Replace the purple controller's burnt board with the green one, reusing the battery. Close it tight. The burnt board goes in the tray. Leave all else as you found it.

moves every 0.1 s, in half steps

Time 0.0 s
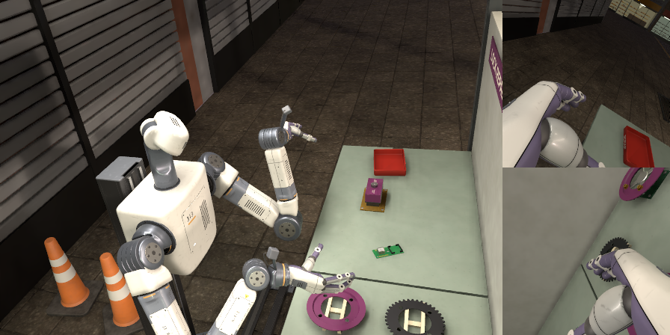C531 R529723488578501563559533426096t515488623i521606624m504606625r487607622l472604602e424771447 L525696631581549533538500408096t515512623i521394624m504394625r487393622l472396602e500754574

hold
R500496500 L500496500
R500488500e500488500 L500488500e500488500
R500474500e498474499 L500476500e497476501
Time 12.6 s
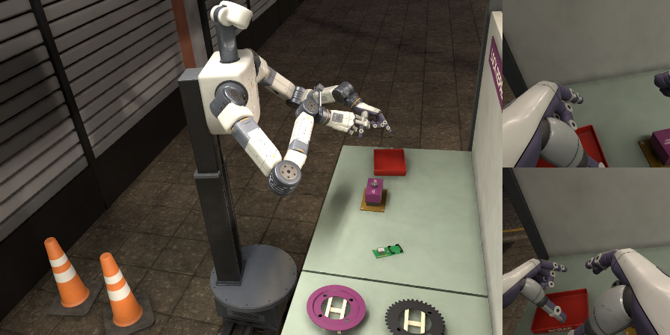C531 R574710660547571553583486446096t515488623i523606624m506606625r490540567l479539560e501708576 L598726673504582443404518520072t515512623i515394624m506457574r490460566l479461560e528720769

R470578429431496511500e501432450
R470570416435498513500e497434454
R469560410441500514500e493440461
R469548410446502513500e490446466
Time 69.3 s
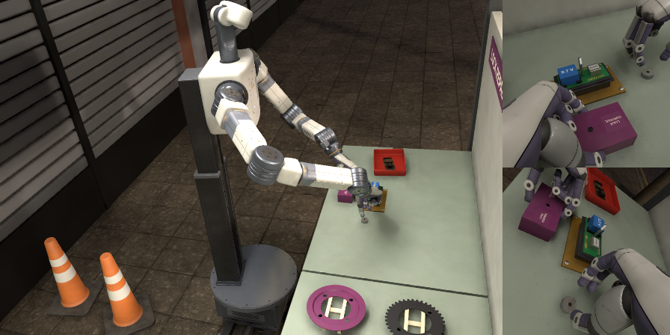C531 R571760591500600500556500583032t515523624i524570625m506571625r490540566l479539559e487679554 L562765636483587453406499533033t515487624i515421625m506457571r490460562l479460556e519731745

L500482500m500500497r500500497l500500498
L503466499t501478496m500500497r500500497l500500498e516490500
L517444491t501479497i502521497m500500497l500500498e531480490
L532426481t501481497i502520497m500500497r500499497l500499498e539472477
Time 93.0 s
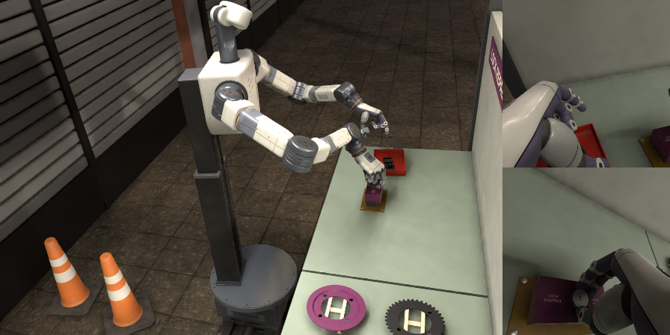C531 R586753621500600500573500432014t510531623i524562625m505558623r490542556l478542551e516685575 L599727673501582443404517522049t515497625i515410626m506456574r490460566l478461559e530715773

hold
Rt510513496i498493497m500498499
R508498507t501502500i500498500m500501501
Rt499498500i500501500m500504501
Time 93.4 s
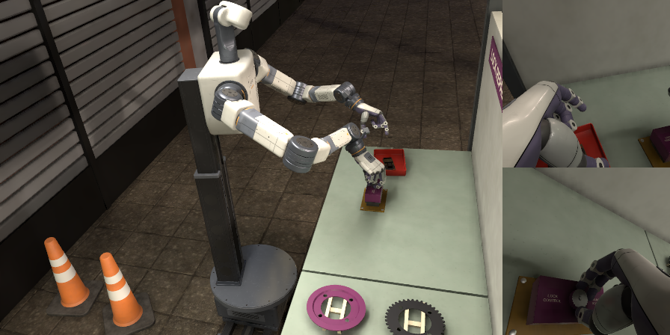C531 R586753621500600500573500432015t509530624i524563625m505557623r490542556l478542551e516685575 L599727673501582443404517522049t515497625i515410626m506456574r490460566l478461559e530715773

Rt500496500i501503500m500505501
Rt502493500i500508500m500511501r500499502l500499501
Rt505486500i500513500m501519501r500497503
Rt506488500m501515501r500498506l501498505
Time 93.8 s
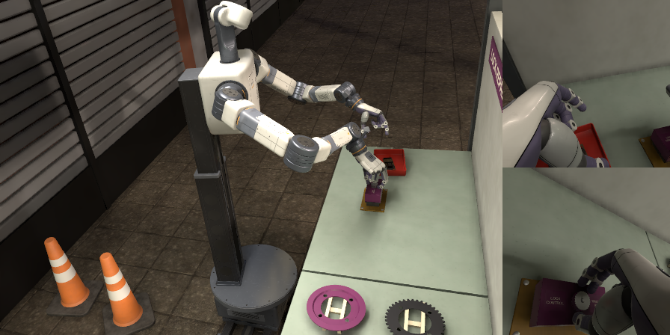C531 R587753622500600500573500432039t512519624i524573625m506573625r490540558l478541552e516685576 L599728673501582443404517522049t515497625i515410626m506456574r490460566l478461559e530715773

Rt504494501m501508501l501499503
Rl501499506
Rt500502500r500500502
Rr500500502l500499504
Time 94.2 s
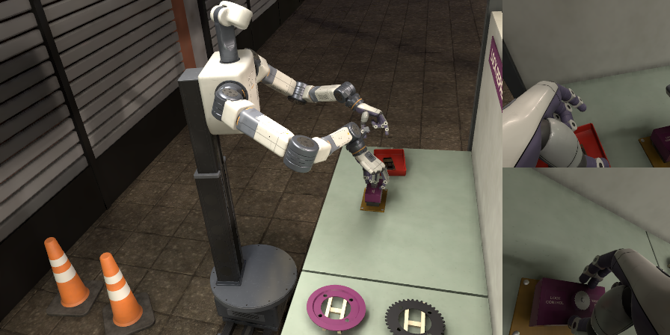C531 R587753622500600500573500432045t515516624i524576625m506577625r490540563l479539558e516685576 L599728673501582443404517522049t515497625i515410626m506456574r490460566l478461559e530715773

Rt500501500r500500502l500500502
R500492500r500500502l500500501
R500478500r500500502e504484498
R495462497499498497500e499478490
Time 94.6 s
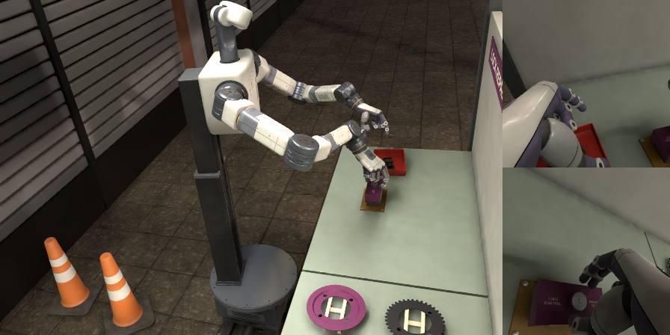C531 R587750622501600500574500432045t515517624i524576625m506577625r490540565l478539559e516684575 L599727673501582443404517522049t515497625i515410626m506456574r490460566l478461559e530715773

R485450486493492492500e480474470
R471446474490486485500e465470457
R462450466489480480500
R457460463485478478500
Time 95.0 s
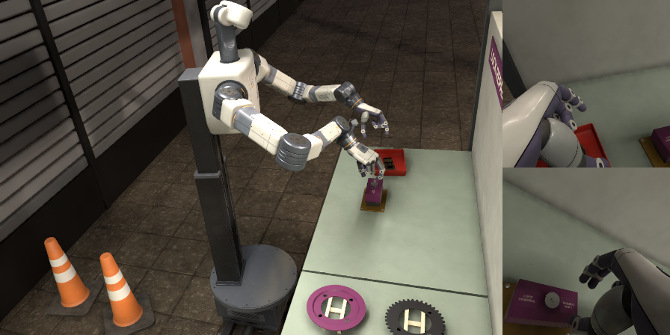C531 R581739616513599494580486442045t515517624i524577625m506577625r490540566l478539559e510678567 L599728673501582443404517522049t515497625i515410626m506456574r490460566l478461559e530715773

R457464463485476478500
R458468464486476476500
R457470463486476476500
R455474462486476476500
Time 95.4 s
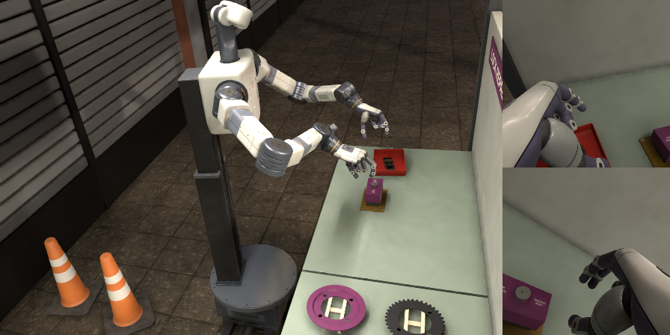C531 R572732607532594487584465459045t515517624i524577625m506577625r490540566l478539559e494675556 L599728673501582443404517522049t515497625i515410626m506456574r490460566l478461559e530715773

R458474461486478476500
R464478467488482481500
R480488483494490490500
hold
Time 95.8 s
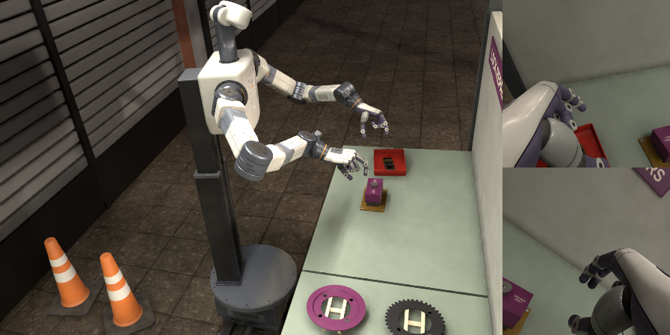C531 R566727602545588485583453471045t515517624i524577625m506577625r490540566l478539559e479672550 L598727673501582443404517522049t515497625i515410626m506456574r490460566l478461559e530715773

R503502502500500500500
hold
hold
hold
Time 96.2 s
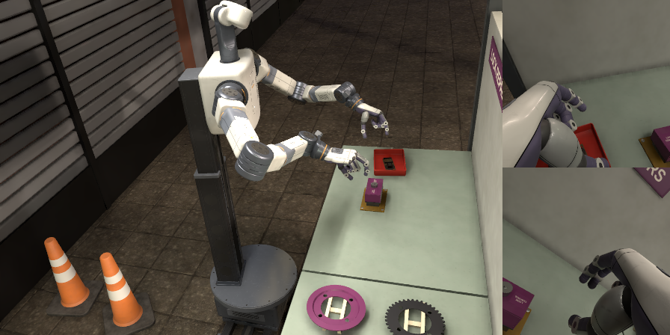C531 R567728602544588485583453471045t515517624i524577625m506577625r490540566l478539559e479672550 L599728673501582443404517522049t515497625i515410626m506456574r490460566l478461559e530715773

hold
hold
hold
hold
hold
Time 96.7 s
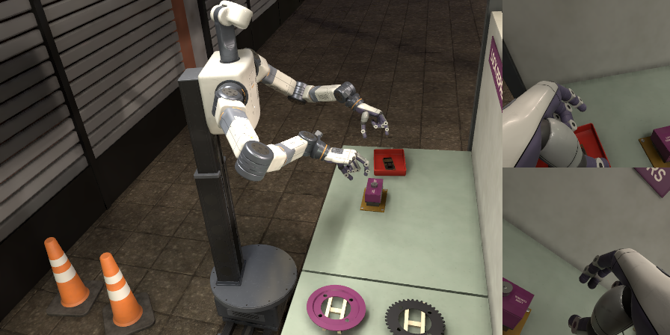C531 R567728602544588485583453471045t515517624i524577625m506577625r490540566l478539559e479672550 L599728673501582443404517522049t515497625i515410626m506456574r490460566l478461559e530715773

hold
hold
hold
hold
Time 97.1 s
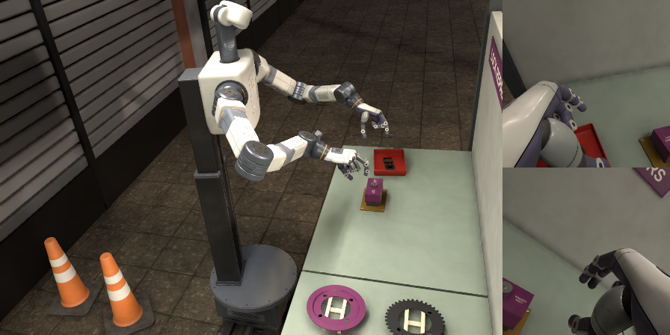C531 R567728602544588485583453471045t515517624i524577625m506577625r490540566l478539559e479672550 L599728673501582443404517522049t515497625i515410626m506456574r490460566l478461559e530715773

hold
hold
hold
hold
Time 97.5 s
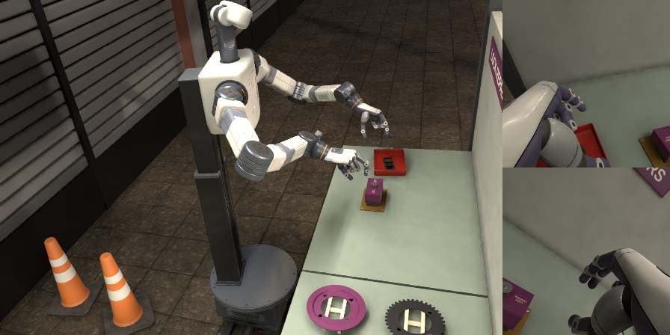C531 R567728602544588485583453471045t515517624i524577625m506577625r490540566l478539559e479672550 L599728673501582443404517522049t515497625i515410626m506456574r490460566l478461559e530715773

done
